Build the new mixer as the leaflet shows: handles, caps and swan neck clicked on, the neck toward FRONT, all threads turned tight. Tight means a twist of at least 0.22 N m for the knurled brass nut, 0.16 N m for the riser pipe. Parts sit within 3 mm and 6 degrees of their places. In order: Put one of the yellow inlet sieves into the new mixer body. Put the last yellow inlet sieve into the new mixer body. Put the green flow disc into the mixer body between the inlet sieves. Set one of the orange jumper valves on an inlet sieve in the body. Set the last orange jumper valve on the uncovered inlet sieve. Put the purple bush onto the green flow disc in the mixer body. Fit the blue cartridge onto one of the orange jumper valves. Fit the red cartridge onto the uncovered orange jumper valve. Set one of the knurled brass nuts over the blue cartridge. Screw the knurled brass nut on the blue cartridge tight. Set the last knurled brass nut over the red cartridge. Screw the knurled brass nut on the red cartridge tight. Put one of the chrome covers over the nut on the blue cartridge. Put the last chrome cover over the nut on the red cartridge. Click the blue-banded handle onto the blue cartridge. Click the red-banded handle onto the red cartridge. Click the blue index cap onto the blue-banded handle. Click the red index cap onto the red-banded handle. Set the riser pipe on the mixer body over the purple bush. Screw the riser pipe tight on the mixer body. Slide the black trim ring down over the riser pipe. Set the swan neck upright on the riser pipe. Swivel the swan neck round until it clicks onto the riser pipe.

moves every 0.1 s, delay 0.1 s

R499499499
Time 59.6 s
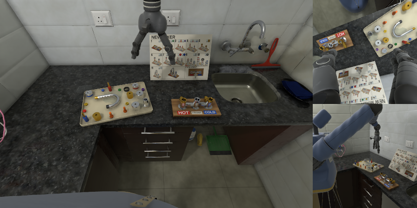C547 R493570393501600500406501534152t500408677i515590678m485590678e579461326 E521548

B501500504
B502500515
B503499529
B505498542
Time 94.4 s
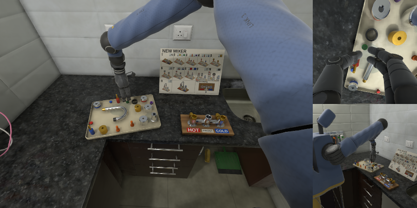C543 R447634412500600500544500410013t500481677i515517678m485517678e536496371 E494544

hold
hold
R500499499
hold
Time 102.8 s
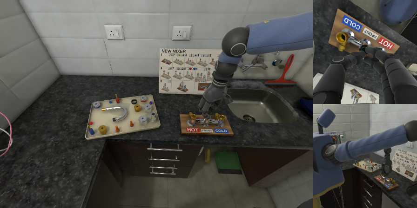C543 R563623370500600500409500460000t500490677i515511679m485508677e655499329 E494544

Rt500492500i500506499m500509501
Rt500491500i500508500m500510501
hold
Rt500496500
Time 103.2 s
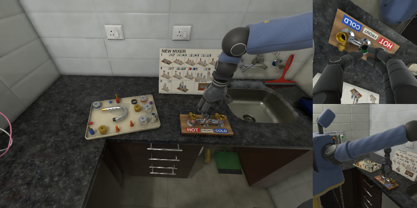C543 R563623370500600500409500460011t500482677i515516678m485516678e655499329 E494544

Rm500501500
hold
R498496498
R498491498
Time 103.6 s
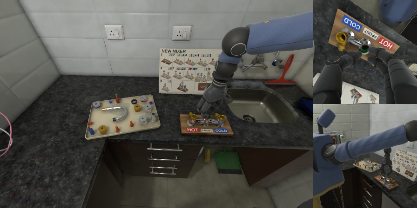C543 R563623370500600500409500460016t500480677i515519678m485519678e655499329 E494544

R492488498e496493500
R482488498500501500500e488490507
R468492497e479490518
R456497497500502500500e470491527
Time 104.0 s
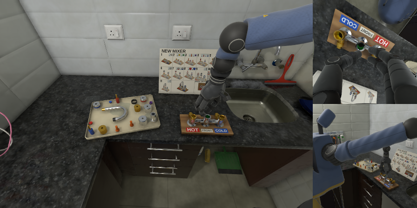C543 R556619370500600500408500461016t500480677i515519678m485519678e649494332 E494544

R446501496499502501500e461492533
R439502495499502501500e455493536
R436501494499502501500e452495536
R436501494499503502500e451497533
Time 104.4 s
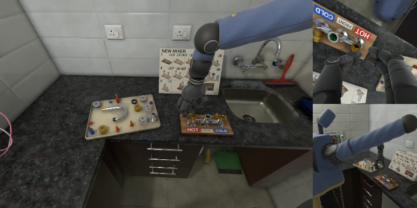C543 R531620368500600499407500464016t500480677i515519678m485519678e628489348 E494544

R436502494499503502500e450499531
R436502494499502502500e448501529
R435502494499502502500e447503527
R435502494499502502500e447504524
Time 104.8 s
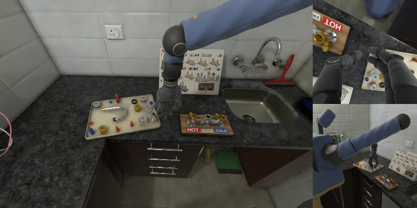C543 R504621365499600497406498467016t500480677i515519678m485519678e603488361 E494544

R436502494499503502500e446505521
R436501494
R436501495500502502500
R436502495499503502500e446509514
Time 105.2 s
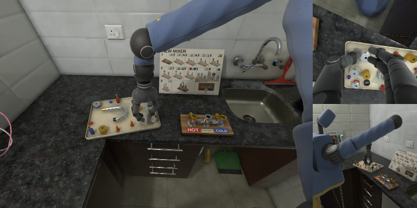C543 R477622362497600496405496470016t500480677i515519678m485519678e577490369 E494544

R438502495e447508511
R441501495500502501500e450509508
R449504495500502501500e457510506
R461508497500502502500e468512505
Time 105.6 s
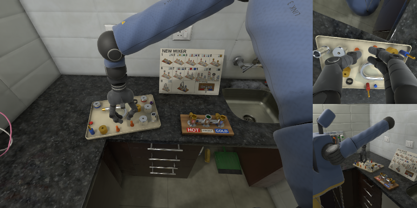C543 R455623360497600495404495474016t500480677i515519678m485519678e559492371 E494544

R475511498
R489512499
R496510499
R499506499500500500500
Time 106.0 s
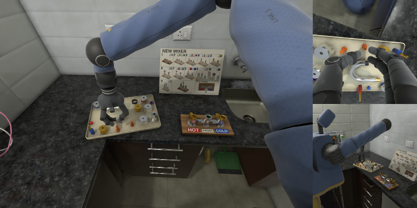C543 R446629360495600495403494475016t500480677i515519678m485519678e548496373 E494544

R499503499
hold
hold
R500499499
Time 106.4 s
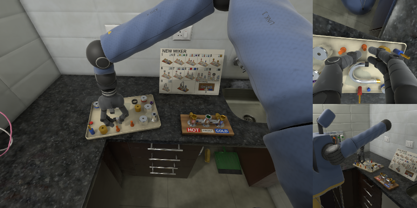C543 R445630360495600494403494475016t500480677i515519678m485519678e547498373 E494544

hold
hold
hold
R500500498
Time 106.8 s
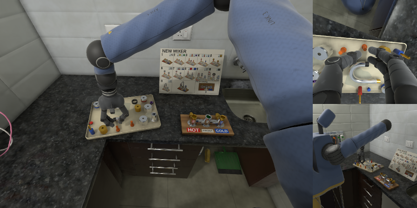C543 R446630360495600495403494475016t500480677i515519678m485519678e547498373 E494544

hold
hold
hold
hold
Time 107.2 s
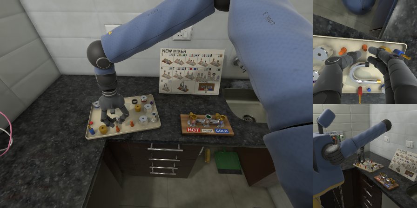C543 R446630360495600495403494475016t500480677i515519678m485519678e548498373 E494544

hold
hold
R498502499
R498506499
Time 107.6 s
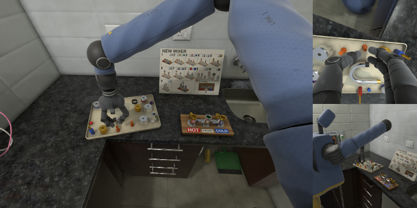C543 R446631360495600495403494475016t500480677i515519678m485519678e547498374 E494544

R498511498
R499514498
R499512499
R499507499500500501500
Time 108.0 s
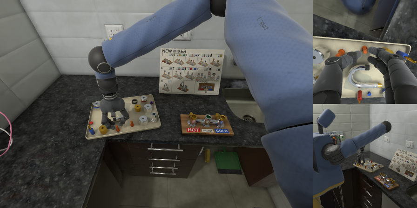C543 R446636359496600494403494475016t500480677i515519678m485519678e546502375 E494544

hold
hold
R499499499
Rt500505500i500494500m500495500
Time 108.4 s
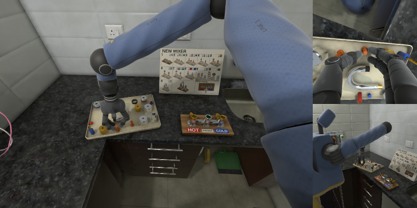C543 R445637359495600494403493475016t500480677i515519678m485519678e547503375 E494544

hold
Rt500505500i500494500m500495500
Rt500505500i500494500m500494500
Rt500502500i500497500m500495500
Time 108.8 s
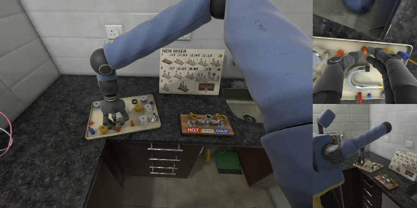C543 R445637359495600494403493475007t500484677i515513679m485514678e547503375 E494544

Rt500499500i500499499m500494500
Rt500502499i500496498m500499499
Rt500506498i500494498m500498499
Rt500508497i500494498m500498498
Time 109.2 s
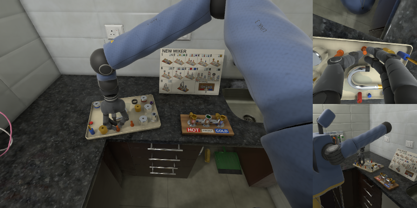C543 R445637359495600494403493475003t500485677i515512678m485509678e547503375 E494544

Ri500494498
Ri500493498
hold
Rt500505498
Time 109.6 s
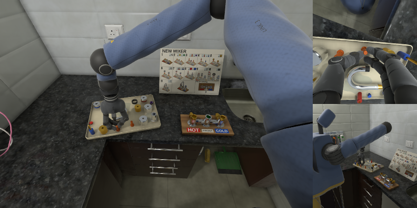C543 R445637359495600494403493475000t500487676i515513679m485507676e547503375 E494544

hold
hold
R500493499e500494498
R502486499
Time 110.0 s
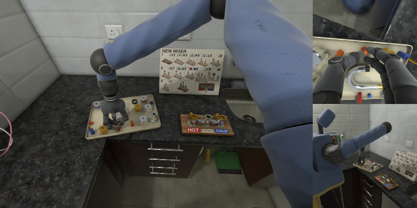C543 R445637359495600494403493475000t500487676i515513679m485507676e547503375 E494544

R509479499
R520475500
R536478502
R550486502499500500500e552490494
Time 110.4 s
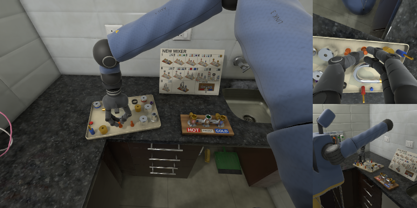C543 R455627360494600495404493475000t500487676i515513679m485507676e558496373 E494544

R560490503e561491491
R564490503499500500500e565492487
R565489503e567495484
R565489503e567497481
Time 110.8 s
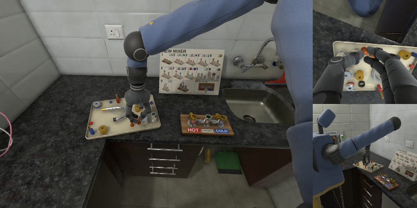C543 R482623362493600494404492475000t500487676i515513679m485507676e586492368 E494544

R565490503499500499500i500492497e566498477
R565490503e565500474
R565490504499500499500e564501470
R565489504e563501466
